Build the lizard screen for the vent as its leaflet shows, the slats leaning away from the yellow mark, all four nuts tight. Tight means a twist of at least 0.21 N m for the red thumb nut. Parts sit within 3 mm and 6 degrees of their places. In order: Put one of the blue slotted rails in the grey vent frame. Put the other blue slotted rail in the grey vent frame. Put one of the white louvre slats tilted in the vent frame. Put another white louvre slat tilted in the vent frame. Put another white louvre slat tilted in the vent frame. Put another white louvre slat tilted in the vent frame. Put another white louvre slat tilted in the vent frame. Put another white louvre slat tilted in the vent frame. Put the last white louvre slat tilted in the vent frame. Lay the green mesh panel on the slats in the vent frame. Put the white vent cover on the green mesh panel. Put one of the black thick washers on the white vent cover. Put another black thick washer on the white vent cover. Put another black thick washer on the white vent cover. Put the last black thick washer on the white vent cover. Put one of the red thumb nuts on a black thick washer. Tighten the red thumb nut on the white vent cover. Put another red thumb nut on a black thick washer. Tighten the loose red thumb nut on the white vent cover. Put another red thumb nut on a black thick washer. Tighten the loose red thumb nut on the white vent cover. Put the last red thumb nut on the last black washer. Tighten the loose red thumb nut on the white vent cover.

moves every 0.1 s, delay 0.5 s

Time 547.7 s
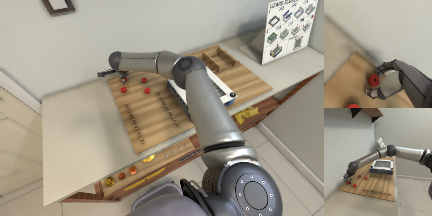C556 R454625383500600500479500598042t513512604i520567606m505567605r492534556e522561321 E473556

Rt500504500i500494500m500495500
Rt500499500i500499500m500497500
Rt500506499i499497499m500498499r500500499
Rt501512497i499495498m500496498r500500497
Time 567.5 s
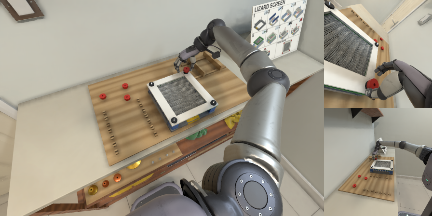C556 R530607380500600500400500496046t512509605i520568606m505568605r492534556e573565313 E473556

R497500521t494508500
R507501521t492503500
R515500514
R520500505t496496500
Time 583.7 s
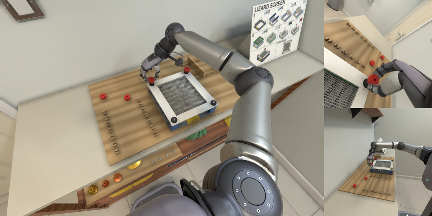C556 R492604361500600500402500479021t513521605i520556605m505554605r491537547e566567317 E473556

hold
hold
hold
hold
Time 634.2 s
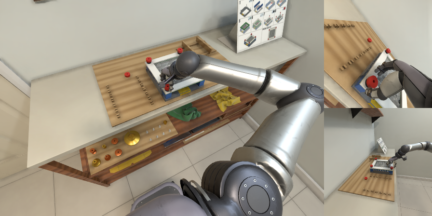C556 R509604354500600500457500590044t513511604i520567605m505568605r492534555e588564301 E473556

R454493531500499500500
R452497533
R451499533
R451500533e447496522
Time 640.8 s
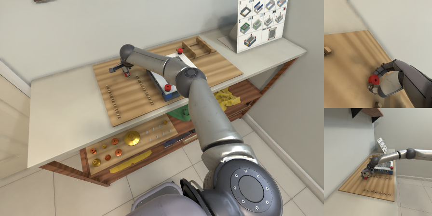C556 R457624391500600500455500589022t513522604i520555605m506556605r492534551e525571322 E473556

R529456493500489500500
R543471490500483500500
R555484488500479500500
R562492487500476500500r500501500
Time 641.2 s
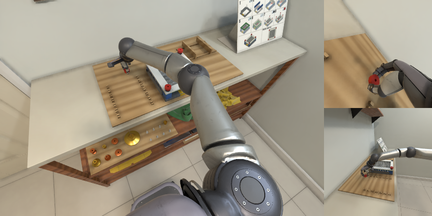C556 R458616391500600500455500589022t513521604i520555605m506556605r492534549e527568323 E473556

R564496486500475500500
R564498485500475500500e558512486
R564499485500475500500
R564500486500475500500
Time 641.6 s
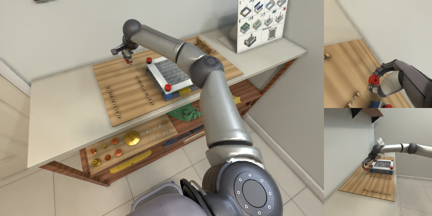C556 R466601390500600500446500584022t513521604i520555605m506556605r492535547e537562323 E473556

R564500486499475500500
R564500486499475500500
R564499486499475500500
R564499486500475500500
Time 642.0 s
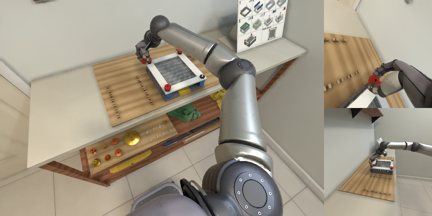C556 R485599386500600500426500567022t513521604i520555605m506556605r492536547e557564320 E473556

R564499486500475500500
R564499487500475500500
R564499486500475500500
R562500487500475500500e510504492
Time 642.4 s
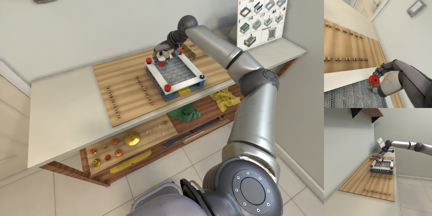C556 R505600382500600500411500545022t513521604i520555605m506556605r492536547e571567315 E473556

R557503487500477500500
R550508489500480500500
R536510492499486499500t502513497i499494499m499493497
R522510495499491499500
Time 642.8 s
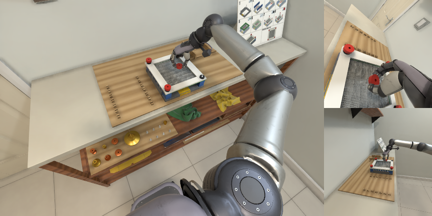C556 R526600378500600500402500519022t513521604i520555605m506556605r492536547e579567309 E473556

R511507497
R504504498
hold
hold
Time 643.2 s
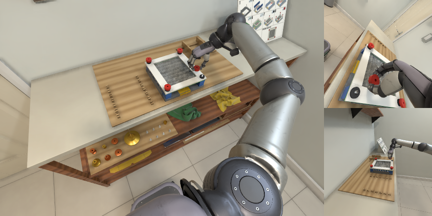C556 R546601374499600501400499492022t513521604i520555605m506556605r492536547e582568307 E473556

hold
hold
hold
Rt500513497
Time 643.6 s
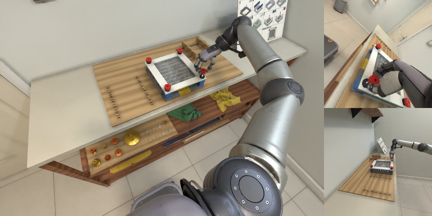C556 R551603373500600500401500486021t514521604i520555605m505556605r492536547e582568307 E473556

R499500499
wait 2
R499503499
R500506498
R500507498
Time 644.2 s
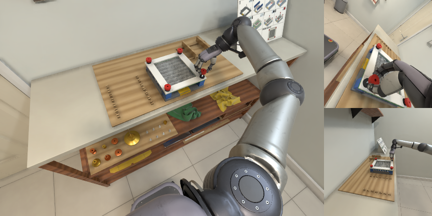C556 R551603373500600500401500486021t513521604i520555605m505556605r492536547e582568307 E473556

R500507498
R500504499
hold
hold
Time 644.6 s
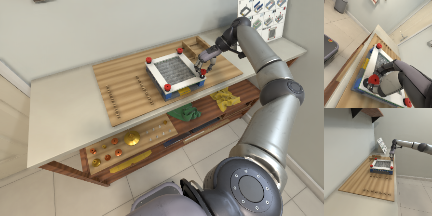C556 R551604373500600500401500486021t513521604i520555605m505556605r492536547e582568307 E473556

hold
R499500500501523500500
R499500500501546500500t499514496
R499500500501565500500
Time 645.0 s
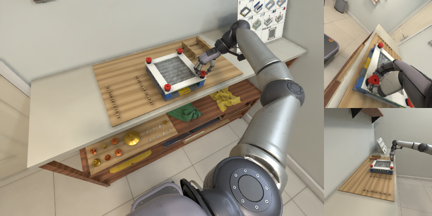C556 R551606373500600500401500486022t513521604i520555605m505556605r492536547e582569307 E473556

R499500500500572500500
R498500500501574501500
R498500501501571502500
R498499501502553502500
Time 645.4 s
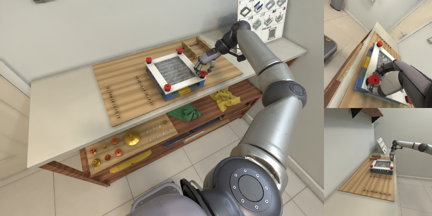C556 R551606373501600500400501496022t513521604i520555605m505556605r492536547e583569306 E473556

R499499501502531502500t502513497
hold
hold
hold
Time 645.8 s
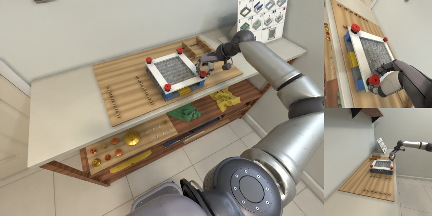C556 R551607373502600499425502567021t511522604i520555605m505556605r492536547e595568293 E473556

R499499500
hold
Rt502511497i499496498m500495498
Rt501504499i500498499m500498499
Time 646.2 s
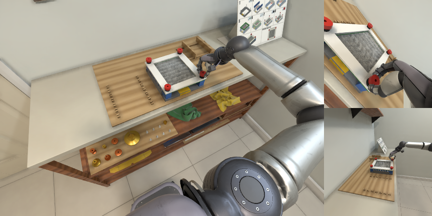C556 R551606373500600500454500589022t511521604i520555605m505556605r492536547e598569288 E473556

Rt500499500i500501500m500501500
Rt500498500i500502500m500502500
Rt500497500i500503500m500503500
Rt500496500i500504500m500504500
Rt500492500i500511500m500509500r500499503
Rr500498505
Rt501496500i500507500r500498505
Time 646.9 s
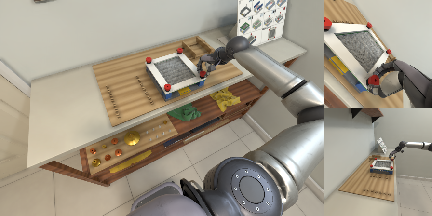C556 R551606373500600500454500589024t512519604i520555605m505557605r492536547e598568288 E473556

Rr500499505
R499500499500498500500
R499500499500481500500
R500500499500460499500
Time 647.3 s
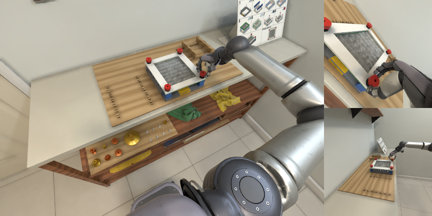C556 R551606373500600500454500589040t512512604i520565605m505565605r492534550e598568288 E473556

R500499499500442500500
R500499500500433500500r500500501
R499498500501429501500
R499498500501427501500
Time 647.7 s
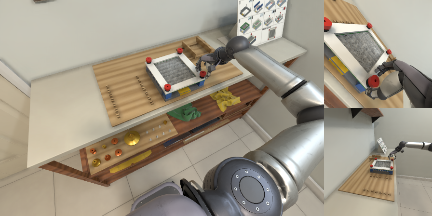C556 R551606373500600500453500588044t512511604i520568605m505567605r492533555e598568288 E473556

R499498499501427502500
R499498499500430502500e441503551
R498498498500447501500
hold
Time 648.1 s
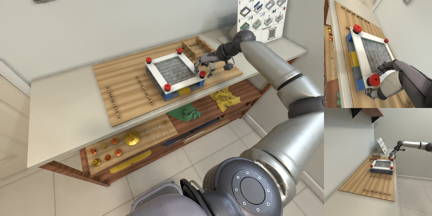C556 R551607373501600499408502538044t512511604i520568605m505567605r492533555e592568296 E473556

hold
hold
hold
hold
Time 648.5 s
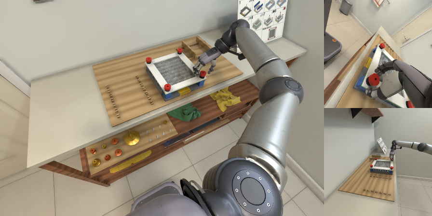C556 R551606373500600501404500472044t513511604i520568605m505567605r492533556e581567308 E473556

R496499498
R493499496
R492499489
R491499482
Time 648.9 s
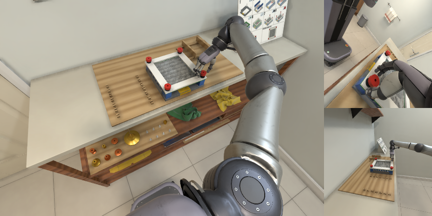C556 R551606373500600500411500455044t513511604i520568605m505567605r492533556e573568313 E473556

R489499479
R485499480
R480499487t501505500
R476499495t500508500
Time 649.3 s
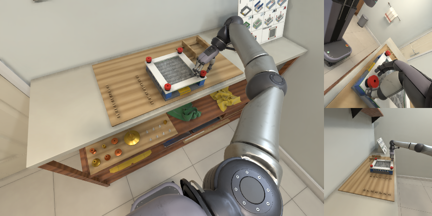C556 R550606372500600500411500455044t513511604i520568605m505567605r492533556e574568313 E473556

R477499506t498509500
R482499514500499501500t496509500m500501501
R490500521t493506499
R501501523t492501499
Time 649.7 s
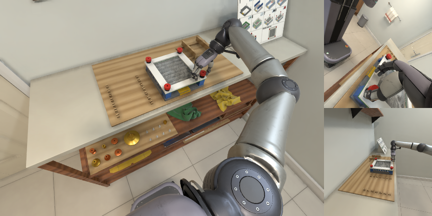C556 R547606367500600500411500455050t513505604i520568605m505567605r492533556e579568309 E473556

R511501518t493497500
R517500511t495494501
R520499500t498494501
R519499492t500494500
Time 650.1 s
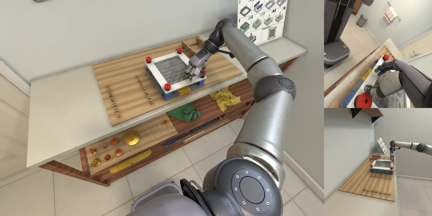C556 R541605368500600500411500455039t517516604i520568605m505568605r492533556e578568311 E473556

R514499484t502495500
R508499479t506495501
R498499477t508498501
R489499479t510502501
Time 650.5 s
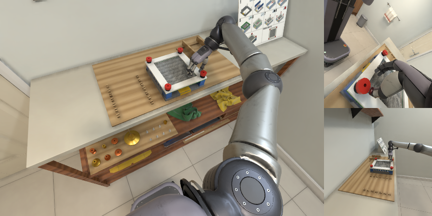C556 R544606374499600500411499454040t508515604i520568605m505568606r492533556e571567314 E473556

R481499486t509506500
R477499495t506509500
R478499505t502511500
R481499513t498510500
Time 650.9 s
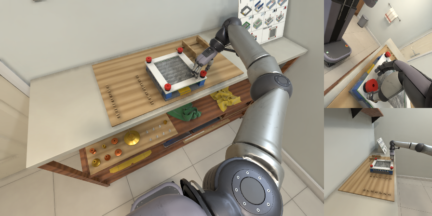C556 R548606369500600500411500454051t507504604i520568605m505568606r492533556e578568309 E473556

R489499519t495508500
R499500522e475503517
R510501519t492498500
R517502512t491494500
